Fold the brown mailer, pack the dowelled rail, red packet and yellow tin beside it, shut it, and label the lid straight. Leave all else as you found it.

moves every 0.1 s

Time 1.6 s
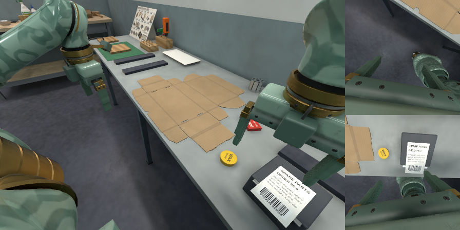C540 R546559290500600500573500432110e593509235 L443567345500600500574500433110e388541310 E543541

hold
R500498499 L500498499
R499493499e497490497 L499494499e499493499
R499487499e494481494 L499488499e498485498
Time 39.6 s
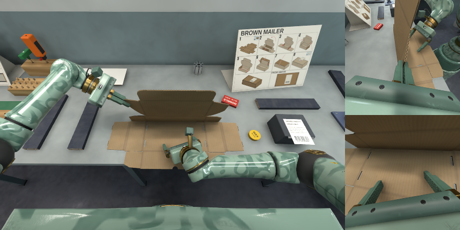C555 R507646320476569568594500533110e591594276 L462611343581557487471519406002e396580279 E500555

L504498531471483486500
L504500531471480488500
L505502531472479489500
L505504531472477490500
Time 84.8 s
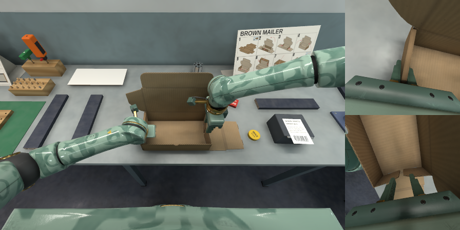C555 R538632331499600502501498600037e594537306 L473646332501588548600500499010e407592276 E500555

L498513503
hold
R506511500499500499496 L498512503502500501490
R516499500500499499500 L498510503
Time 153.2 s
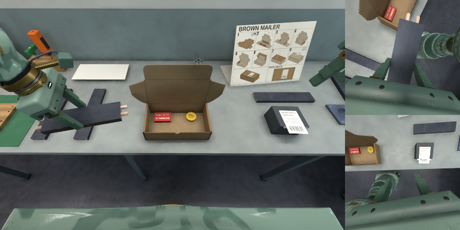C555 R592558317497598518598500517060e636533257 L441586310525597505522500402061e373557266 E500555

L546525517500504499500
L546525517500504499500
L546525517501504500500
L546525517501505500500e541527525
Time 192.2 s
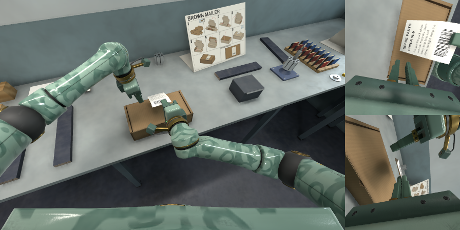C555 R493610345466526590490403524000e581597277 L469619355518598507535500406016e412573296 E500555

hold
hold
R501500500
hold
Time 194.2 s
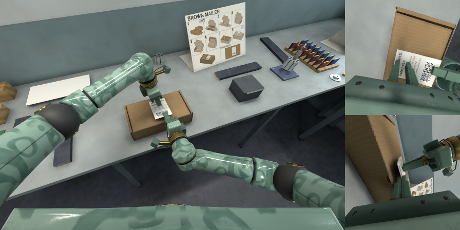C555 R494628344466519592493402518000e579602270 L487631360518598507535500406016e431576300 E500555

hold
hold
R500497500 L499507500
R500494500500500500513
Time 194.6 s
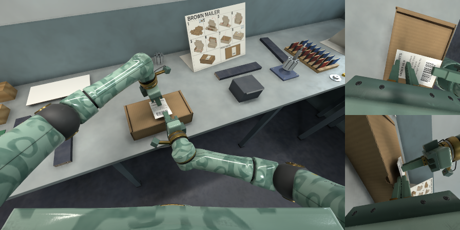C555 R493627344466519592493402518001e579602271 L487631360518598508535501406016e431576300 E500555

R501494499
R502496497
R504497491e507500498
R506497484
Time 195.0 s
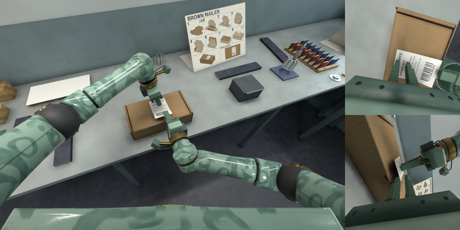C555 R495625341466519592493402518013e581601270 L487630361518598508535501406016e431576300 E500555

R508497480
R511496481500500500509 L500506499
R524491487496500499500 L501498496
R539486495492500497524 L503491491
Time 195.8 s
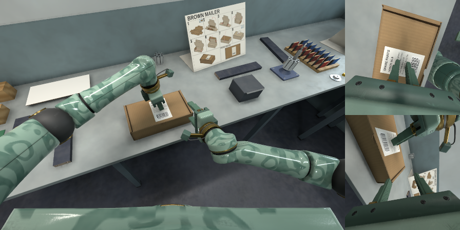C555 R522616342468538586486408536075e605589269 L490629352518598507535500406016e427578298 E500555

R546487532489500496500 L501512497
R542488529490500496500 L500510498
R527491518494500497500 L500507498
L500505498
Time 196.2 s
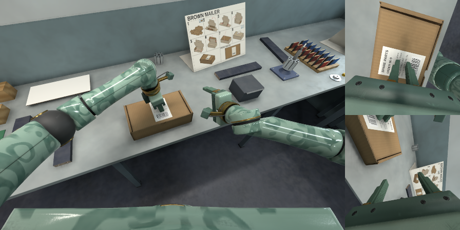C555 R536612352470550581482413546080e616575273 L490631352518598508535501406017e427579297 E500555

R501500501499500500500 L501498495
L503490490
R500499500 L506489483
L508495478
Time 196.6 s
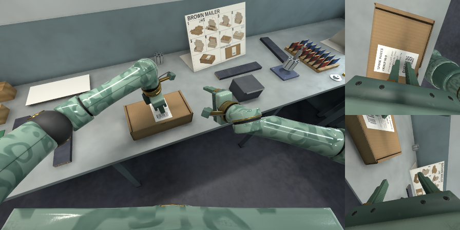C555 R536612352470550581483413547080e616574273 L492628347518598508535501406016e425579297 E500555

L506504482
L503509491
L501511497
L501511499
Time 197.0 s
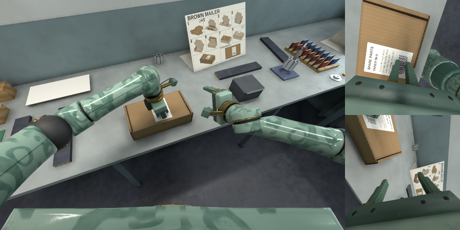C555 R536612352470550581483413547080e616575273 L493631343519598507535500406016e425581295 E500555

L500507499
hold
hold
hold
hold
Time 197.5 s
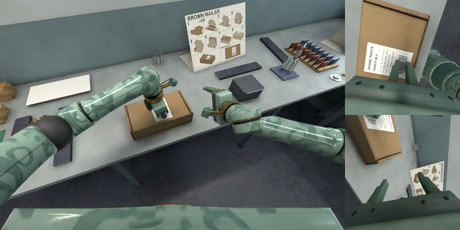C555 R536612352470550581483413547080e616575274 L493631343519598508535501406016e425581295 E500555

L496489497
L490472494499500500516
L480464490
L471469483500500500516e468490495
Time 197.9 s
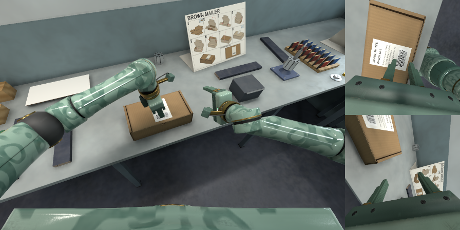C555 R536612352470550581483413547080e616574273 L489622341518598508535501406032e419578295 E500555

L462477478
L457482476499501500516
L454484475
L454485475499500501516
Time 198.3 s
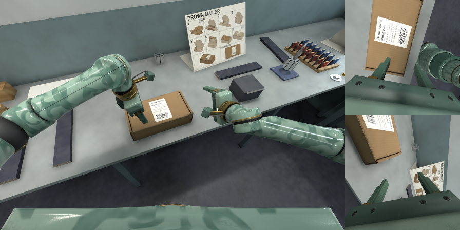C555 R536612352470550581483413547080e616574273 L472614331519598507535500406064e401574289 E500555

L454485475
L457485476
L472490484
hold
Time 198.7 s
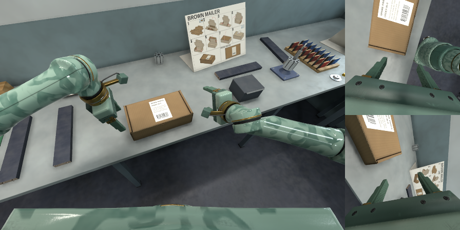C555 R536612352470550581483413547080e616575274 L456609323518598507535501406080e386568279 E500555

hold
hold
hold
hold
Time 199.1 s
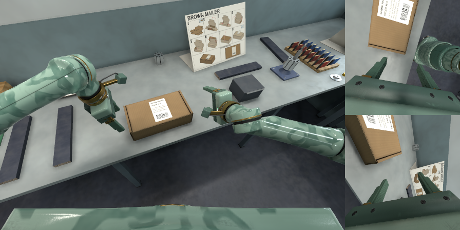C555 R536612352470550581483413547080e616575273 L456609322518598507535500406080e386567279 E500555

hold
hold
hold
hold
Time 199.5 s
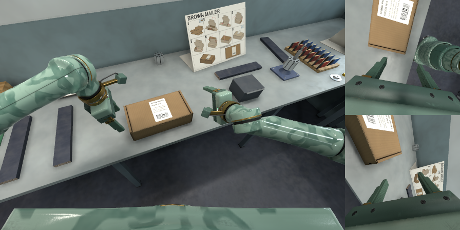C555 R536612352470550581483413547080e616575273 L455609322518598507535500406080e386567279 E500555

hold
hold
hold
hold
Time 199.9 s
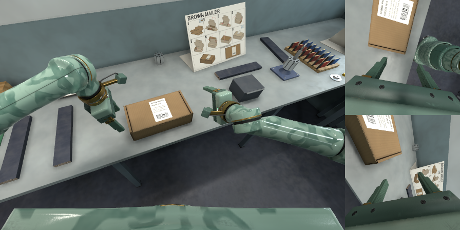C555 R536612352470550581483413547080e616575273 L456609322518598507535500406080e386567279 E500555

done
